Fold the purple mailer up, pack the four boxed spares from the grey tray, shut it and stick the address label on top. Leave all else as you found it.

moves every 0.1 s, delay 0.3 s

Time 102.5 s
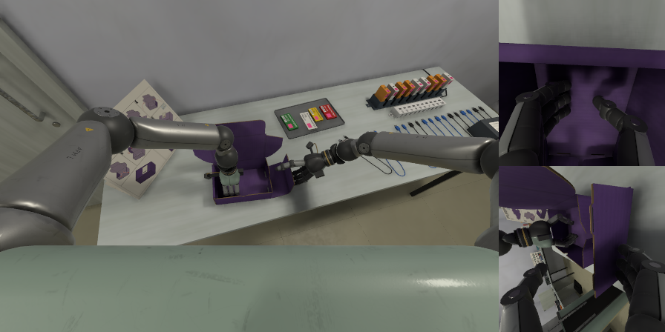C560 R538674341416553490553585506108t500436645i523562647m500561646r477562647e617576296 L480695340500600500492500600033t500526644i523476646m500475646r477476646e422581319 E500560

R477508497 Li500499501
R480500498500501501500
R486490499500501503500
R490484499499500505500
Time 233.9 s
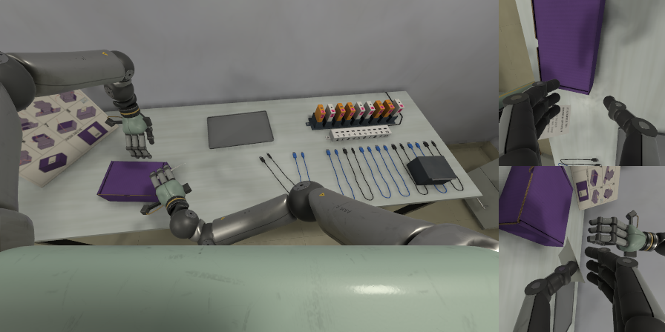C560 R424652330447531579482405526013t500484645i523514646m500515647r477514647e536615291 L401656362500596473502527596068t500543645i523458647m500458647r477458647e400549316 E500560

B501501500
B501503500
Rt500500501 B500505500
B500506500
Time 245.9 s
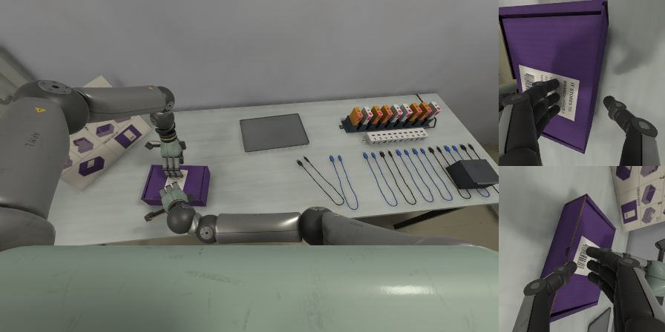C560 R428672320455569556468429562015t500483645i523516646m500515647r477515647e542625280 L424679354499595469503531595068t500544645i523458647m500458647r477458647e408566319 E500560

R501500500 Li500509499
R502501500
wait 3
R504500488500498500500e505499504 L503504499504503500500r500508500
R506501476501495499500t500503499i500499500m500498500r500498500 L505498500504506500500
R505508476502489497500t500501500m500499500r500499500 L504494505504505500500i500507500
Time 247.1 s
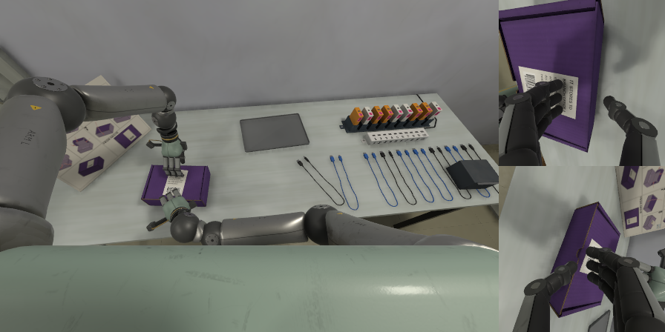C560 R430676310449570551456429554012t500485645i523514646m500514647r477514647e548625279 L426677355497596472509529595063t500544645i523465646m500463647r477465646e408563319 E500560

R501511506t500500501r500499500 L500508500502500500500m500497500r500496500
R500504506500499500500t500501500i500499500m500499500 L499505490507500499500i500498500m500498500r500498500e472502490
Rt500504498i500498499m500498499r500497499 L498502482513500499500e447497477
Rt500501500i500501500m500499500r500499500 L498500477517500499500
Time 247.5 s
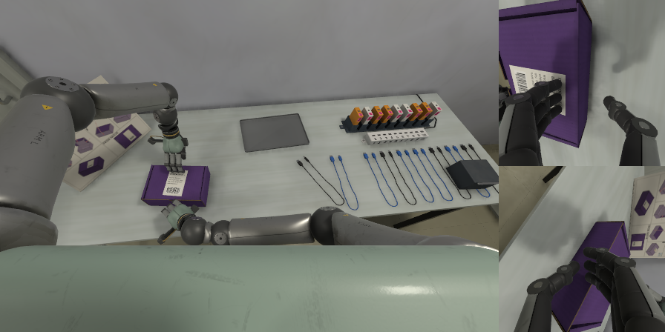C560 R429683307445570545445429544005t500488644i523511646m500510647r477511647e549626279 L426679359497596472509528596067t500544645i523459647m500459646r477459647e412565320 E500560

Ri500499500 L498500475518500499500i500498501
Rm500501501 L498500475518500498500
Rm500501500 L499500476517500498500m500498501r500497501
L499501476513500499500m500497501r500496501
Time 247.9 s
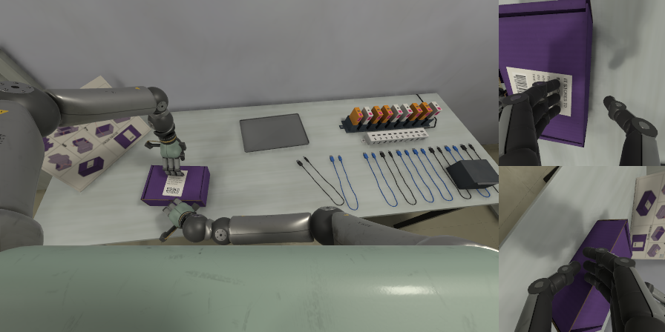C560 R429684309445571544445429544002t500489644i523511646m500509646r477509646e549626279 L426677353499599490509510599067t500544645i523459646m500459646r477460646e390561310 E500560

L499503476508500499500i500495501m500496501r500495501
L498505477i500494501m500495501
L498506477m500494501r500494501
L498506478
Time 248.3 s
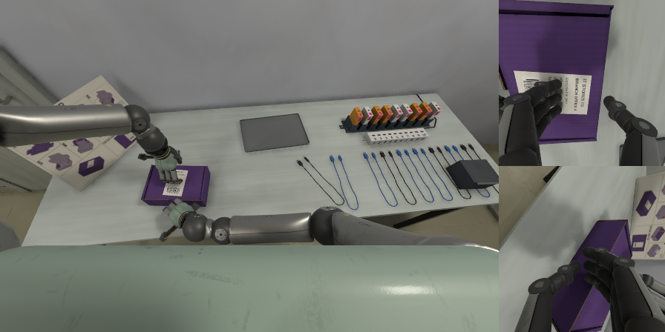C560 R429684309445571544445429544004t500489645i523510646m500510646r477510646e550626279 L425675345501599511509489599065t500544645i523461646m500461646r477460646e377560299 E500560

L498505478i500493500m500494500
L499501484i500493500m500493500r500494500
R501498498t500498500i500502500m500502500r500502500 L499494491i500492500m500493500r500493500
R507492494t500497500r500503500 L498474497m500497500
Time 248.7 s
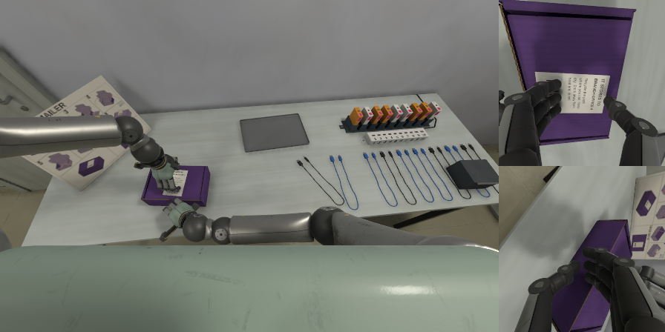C560 R429684309445571544445429544004t500488645i523510646m500510646r477510646e550626279 L424675337501599512509488599067t500544645i523460647m500460647r477459647e373560294 E500560

R513485491t500498500r500502500 L497456500t500503500i500499500r500498500
R518482491500500500500t500496500i500504500m500504500r500504500 L490457500499499500500i500502500m500501500r500501500
R521483494500499499500t500498500i500502500m500502500r500502500e521498505 L482468501497498500500t500504500i500501500m500499500r500500499e491482489
R523485498499498499500t500495500i500505500m500505500r500505500e524498504 L478480502t500504500i500499500r500499500
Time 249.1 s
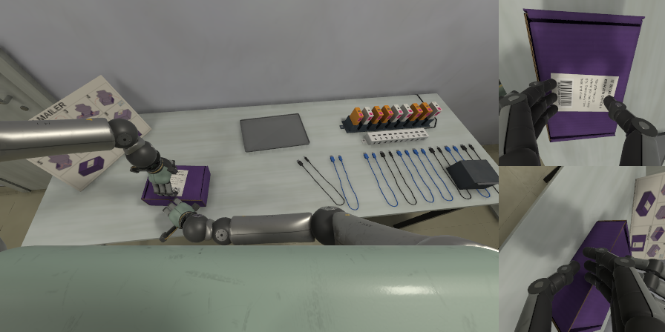C560 R431681307445571544445429544007t500487645i523511646m500512646r477511646e554626279 L424668335501599512509488599072t500544645i523453647m500454647r477453647e370556290 E500560

R525485501499498499500t500498500i500502500m500501500r500502500 L478486503497499501500i500499500
R527485501499498499500t500495500i500505500m500504500r500505500 L477488502497499501500t500505499i500496500m500496500r500496500
R527485501499498499500t500498500i500502500m500501500r500502500 L478488503497499500500t500502500i500498500m500498500r500499500
R527485501499498498500t500495500i500505500m500505500r500505500 L479488502497498500500t500505500i500495500m500495500r500496500
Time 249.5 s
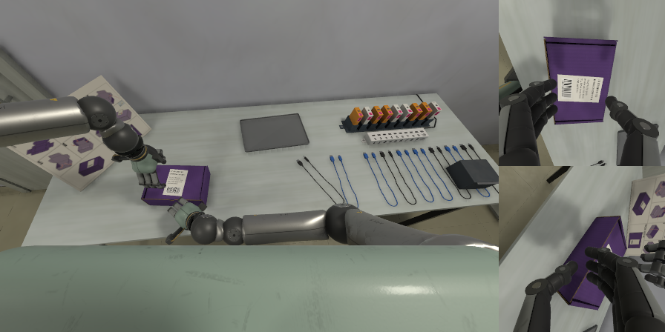C560 R442673306445572542443430543015t500483645i523515646m500516646r477515646e564625281 L414655336501600508507492599077t500548645i523453647m500453647r477453647e366550285 E500560

R527485501499497498500t500498500i500501500m500502500r500501500 L478488502t500501500i500499500m500499500r500499500
R528485502499497499500t500495500i500504500m500505500r500504500e524498492 L477488502498499501500t500504500i500496500m500496500r500496500
R527485502499498499500t500498500i500501500m500502500r500501500 L478489501497499501500t500501500i500499500m500499500r500499500
R527485503499498498500t500495500i500505500m500505500r500505500 L479489502497498500500t500505500i500496500m500496500r500496500
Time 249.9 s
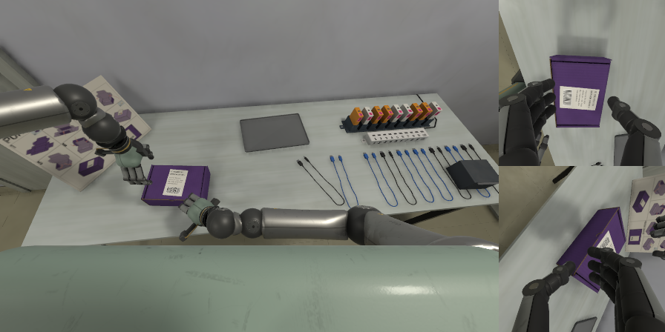C560 R453667307445574539439432542022t500479645i523519646m500519646r477519647e575625278 L404650338501600505505495600085t500552645i523449647m500450647r477450647e363548280 E500560

R527485502499497498500t500499500i500502500m500501500r500502500 L480489502498498500500t500507500i500494500m500494500r500493500
R526485501499497499500t500496500i500505500m500504500r500505500 L488493500r500494500
R525486501499498499500t500493500i500507500m500507500r500507500e511498495 L496497500
R516492501t500493500i500507500m500507500r500507500e505498500
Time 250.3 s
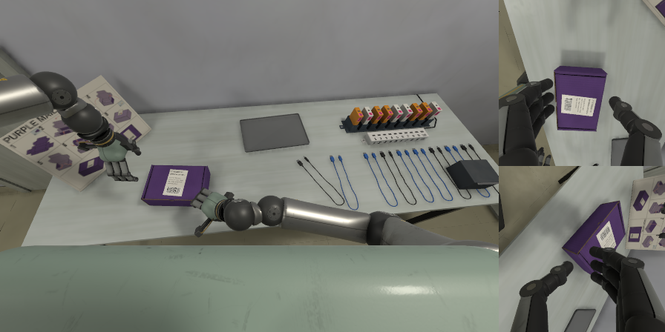C560 R463661308445575536437434541028t500476645i523522646m500522646r477522647e584625273 L395646338501600501503499600089t500554645i523447647m500447647r477447647e362547277 E500560

R506497501
hold
L501499499
hold
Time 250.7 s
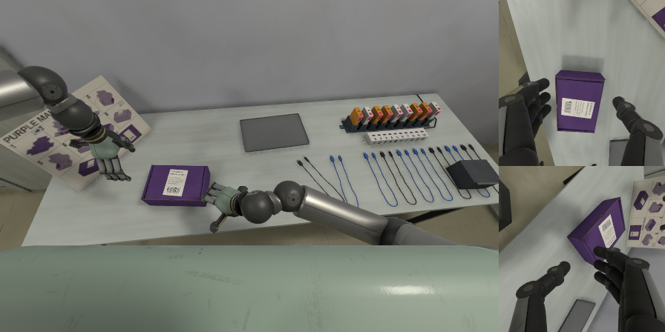C560 R472656308445576534435435540040t500471645i523528646m500528647r477528647e588624272 L392645339500600501502499600098t500559645i523443647m500443647r477443647e361547277 E500560

hold
R502500498 L503498499
hold
hold
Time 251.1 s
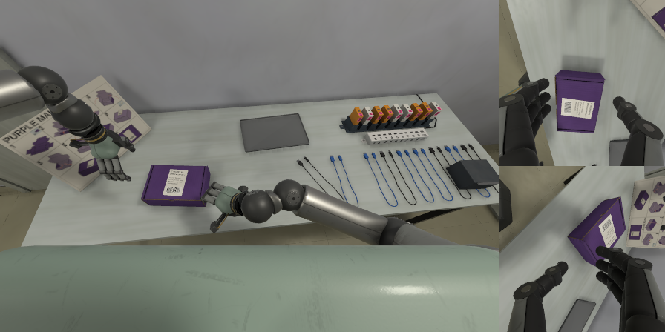C560 R472656308445576534435435540043t500469645i523530646m500530647r477530647e588624272 L393645339500600501502499600099t500559645i523443647m500443647r477443647e362547277 E500560

L502499499
hold
hold
hold
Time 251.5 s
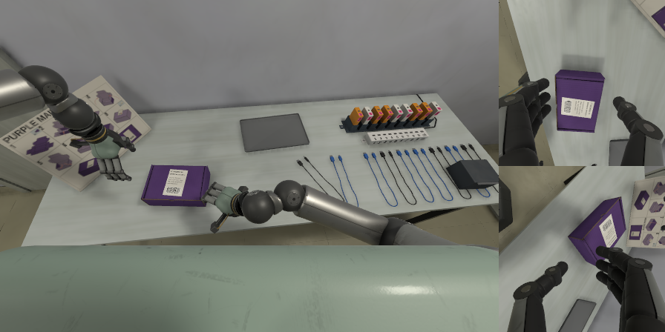C560 R472656308445576534435435540043t500469645i523530646m500530647r477530647e588624271 L393645339500600501502499600099t500559645i523443647m500443647r477443647e362546278 E500560

hold
hold
hold
hold
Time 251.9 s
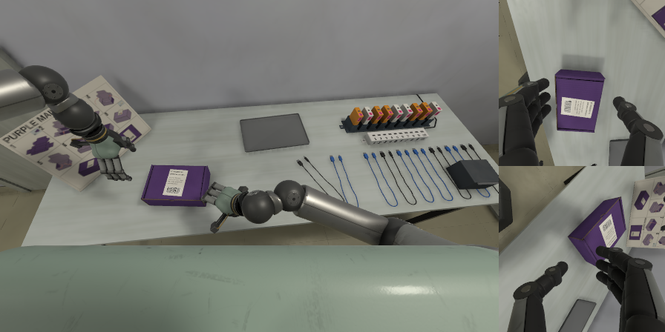C560 R472656308445576534435435540043t500469645i523530646m500530647r477530647e588624271 L393645339500600501502499600099t500559645i523443647m500443647r477443647e362546278 E500560

hold
hold
hold
hold
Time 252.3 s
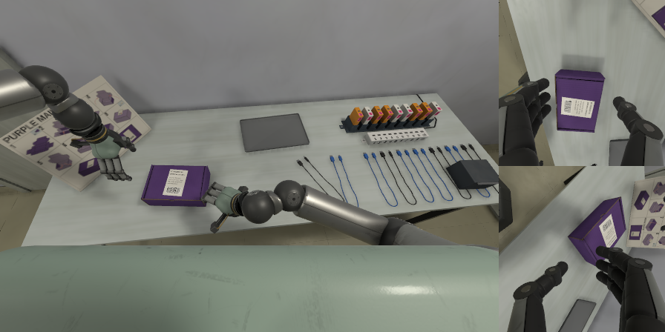C560 R472656308445576534435435540043t500469645i523530646m500530647r477530647e588624271 L393645339500600501502499600099t500559645i523443647m500443647r477443647e362547278 E500560

done
